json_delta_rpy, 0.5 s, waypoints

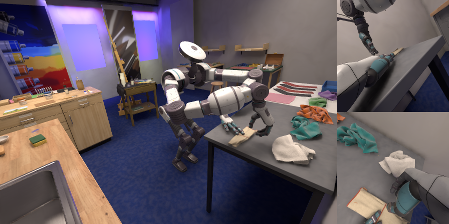R 809 -179 894, -44 8 -89, 90 5 -44, 32, tips 21 32 153, 30 84 155, 6 84 154. L 631 -136 745, 39 -18 -90, -82 38 -43, 36, tips 73 -128 92, 38 -177 119, 6 -191 124. Base. Camera 1107 -1068 1407, -72 57 -41, 65 76 -8

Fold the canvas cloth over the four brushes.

{"right": {"position": {"x": 0.2, "y": -0.2, "z": -0.2}, "rotation": {"roll": 0.1, "pitch": -0.8, "yaw": -0.1}, "thumb": {"thumb_x": 0.2, "thumb_y": -0.3, "thumb_z": 0.0}, "index": {"index_x": 0.0, "index_y": 0.1, "index_z": 0.0}, "middle": {"middle_x": 0.0, "middle_y": 0.1, "middle_z": 0.0}}, "left": {"position": {"x": -16.5, "y": 0.5, "z": -1.1}, "rotation": {"roll": 0.1, "pitch": 0.9, "yaw": -0.3}, "grip": 0.28, "thumb": {"thumb_x": -0.3, "thumb_y": -0.1, "thumb_z": 0.0}, "index": {"index_x": -0.1, "index_y": 0.8, "index_z": 1.5}, "middle": {"middle_x": -0.2, "middle_y": 2.0, "middle_z": 2.4}}}
